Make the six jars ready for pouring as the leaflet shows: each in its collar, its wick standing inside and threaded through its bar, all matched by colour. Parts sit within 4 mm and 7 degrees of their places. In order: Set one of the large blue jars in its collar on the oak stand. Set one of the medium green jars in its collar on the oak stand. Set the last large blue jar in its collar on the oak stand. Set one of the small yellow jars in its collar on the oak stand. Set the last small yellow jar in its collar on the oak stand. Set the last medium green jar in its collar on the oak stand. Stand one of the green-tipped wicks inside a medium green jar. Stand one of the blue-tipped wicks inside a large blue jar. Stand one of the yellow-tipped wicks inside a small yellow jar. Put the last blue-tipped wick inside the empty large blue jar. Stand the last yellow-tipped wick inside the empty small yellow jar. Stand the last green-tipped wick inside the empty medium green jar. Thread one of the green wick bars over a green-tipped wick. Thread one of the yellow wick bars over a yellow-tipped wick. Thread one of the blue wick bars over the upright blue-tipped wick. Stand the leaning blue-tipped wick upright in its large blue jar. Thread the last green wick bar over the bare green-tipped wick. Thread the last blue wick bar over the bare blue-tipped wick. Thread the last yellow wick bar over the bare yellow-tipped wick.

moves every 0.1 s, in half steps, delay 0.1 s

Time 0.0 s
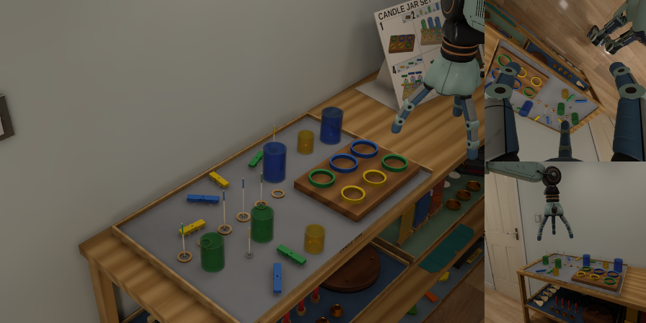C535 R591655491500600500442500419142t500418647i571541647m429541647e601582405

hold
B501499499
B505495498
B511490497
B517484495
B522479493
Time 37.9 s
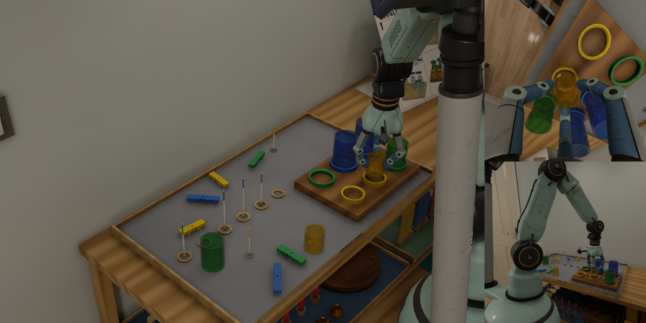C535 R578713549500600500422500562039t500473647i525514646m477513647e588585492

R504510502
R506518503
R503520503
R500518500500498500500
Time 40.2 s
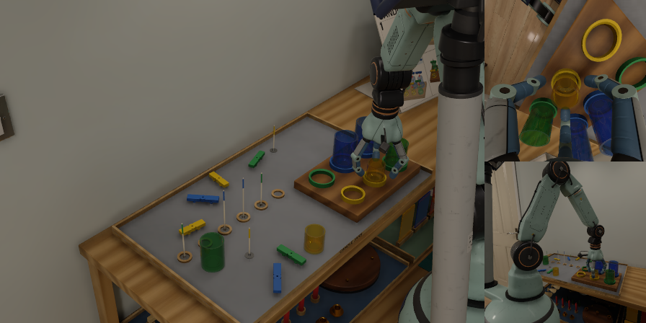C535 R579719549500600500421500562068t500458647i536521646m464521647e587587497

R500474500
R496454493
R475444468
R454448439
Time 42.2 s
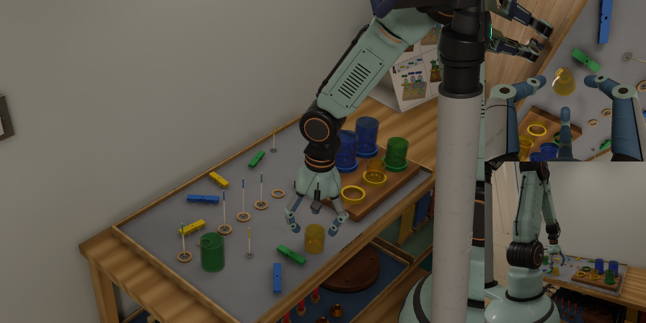C535 R538716496500600500421500562068t500458647i536521646m464521647e581581475

hold
R503516500t500505500i496498500m504497500
R503530500
R503532500t500505500i496498500m504497500
R503526500t500505500i496498500m505497500
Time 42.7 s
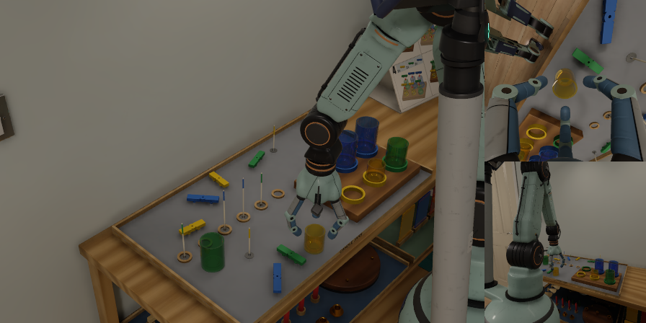C535 R538719496500600500421500562062t500461647i534520646m466520647e579582476

R500520500t500505500i496498500m505497500
R500516500t500505500i496498500m505497500
R500510500t500505500i496498500m505497500
R500504500t500505500i496498500m505497500
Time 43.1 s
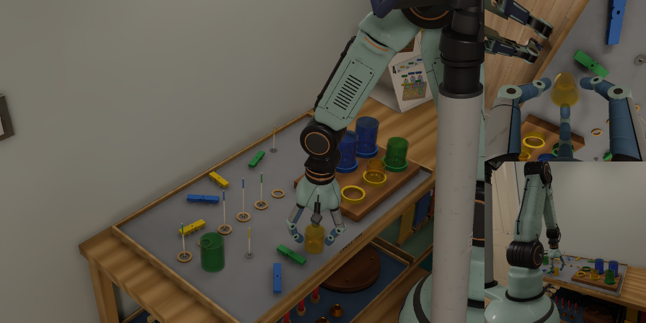C535 R538724496500600500421500562051t500467647i530517646m472516647e574584479

Rt500505500i496498500m505497500
Rt500505500i496498500m505497500
Rt500499500i496497501m501500500
Rt500502499i499499500m503498499
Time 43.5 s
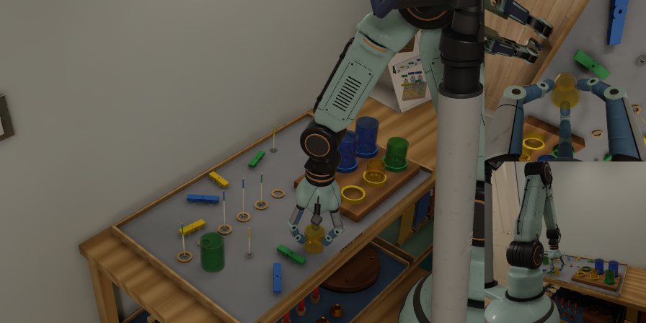C535 R538724496500600500421500562041t500472647i525515647m476514648e574584479

Rt500506498i495496498m508495497
Rt500510497i491495496m512493495
hold
hold
R501496501m510494496
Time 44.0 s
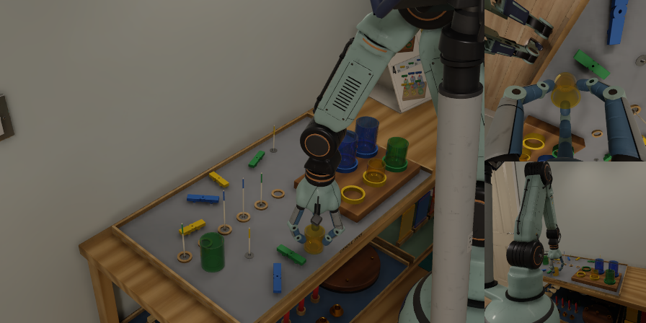C535 R538724496500600500421500562039t500473647i525514647m477513647e574584479

R504480507
R511464517
R528456542
R546458566
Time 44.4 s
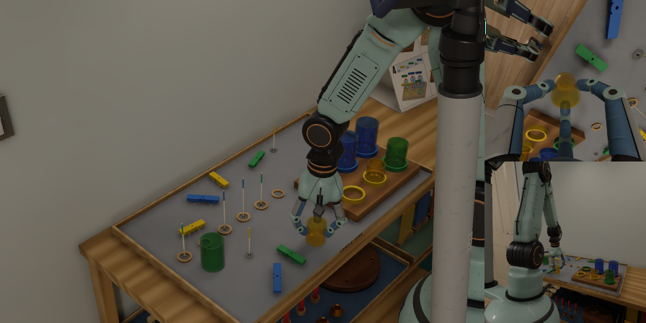C535 R540719499500600500421500562039t500473647i525515647m477513647e578582477

R558468585i490494496m510493496
R565480595t500510497i489493495m512492495
R566490597t500511496i488492495m513491494
R562496592t500512496i487492495m514491494
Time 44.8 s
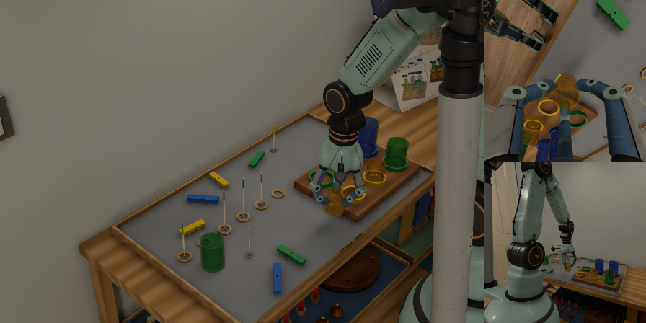C535 R552713517499600499421500562038t500473647i524514646m477513647e585580477

R550500574
R537502551m514492494
R523502530
R512500519
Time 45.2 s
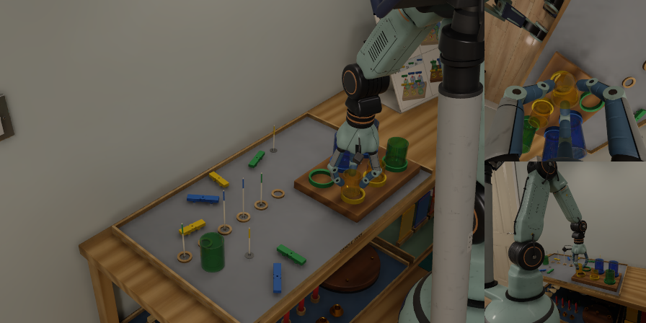C535 R562713531499600499421500562038t500473647i524514646m477513647e586582482

R505500509
hold
hold
hold
hold
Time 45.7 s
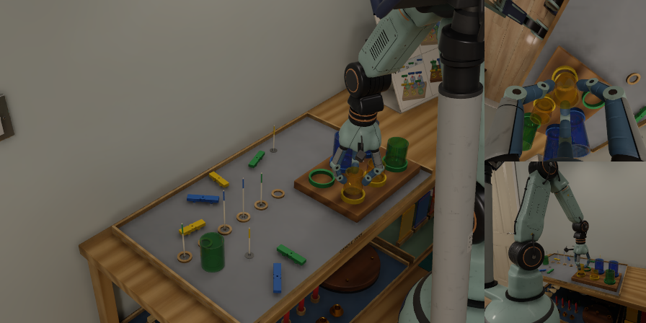C535 R563713533500600500421500562038t500473647i524514646m477513647e586582484

R501508501
R503518500
R503520500
R501518501
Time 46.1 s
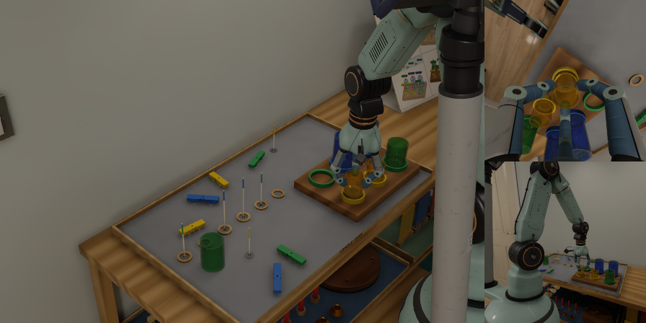C535 R564715533500600500421500562038t500473647i524514646m477513647e585582485

R500514500
R500512500
R500508500
hold
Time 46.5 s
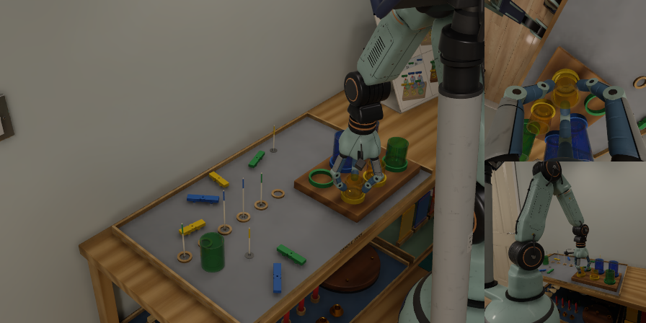C535 R564718533500600500421500562038t500473647i524515646m477513647e584584488

hold
Rt500506498i493496497m507496497
Rt500500499i499500500m501500500
Rt500498500i502501500m498501500
Rt500496500i504502500m497502500
Rt500490500i509505500m490506500
Rt500482500i515508500m484509500
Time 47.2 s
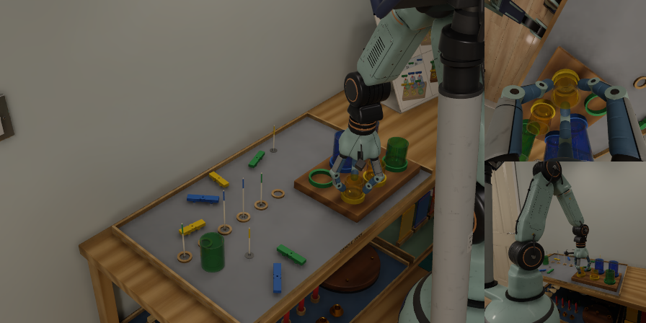C535 R564719533500600500421500562045t500470647i527516646m474515647e584584488

Rt500486500i511506500m487507500
Rt500493500
hold
Rm499500500
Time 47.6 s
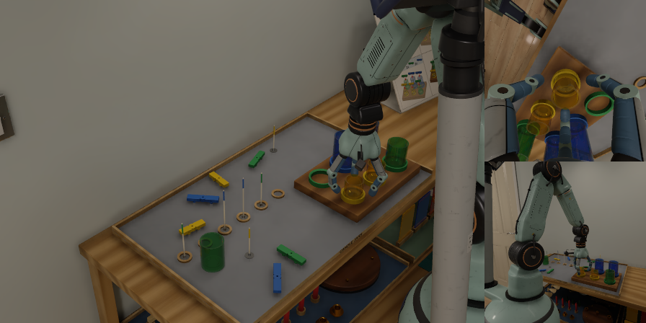C535 R564719533500600500421500562075t500455647i539523646m460523647e583584488

hold
R500498500
R500484500
R499464499
R479452487
R449452469
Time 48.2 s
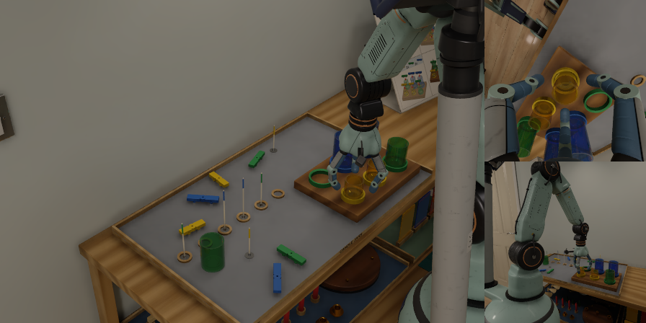C535 R563715533500600500421500562075t500454647i539523646m460522647e585582485

R421466451
R407484442
R401496439
R397500438
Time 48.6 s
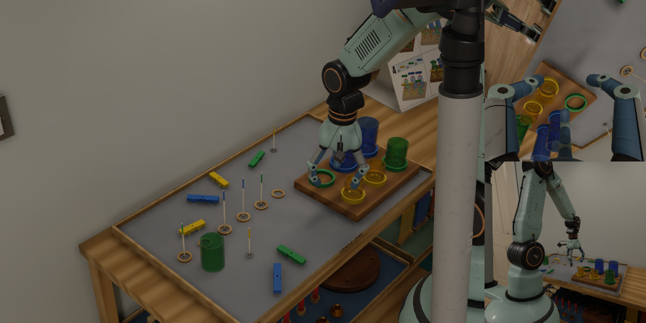C535 R549707524500600501421500562075t500454647i539523646m460522647e585580478

R396502436
R394502435
R396502436
R396500436
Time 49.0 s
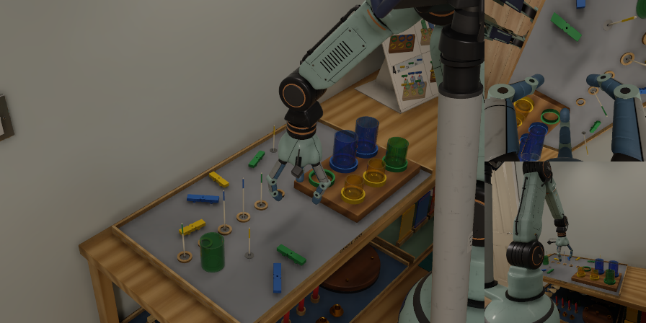C535 R527707510501600501421500562075t500454647i539523646m460522647e578582478

R399502436
R399502436
R397504438
R399508439
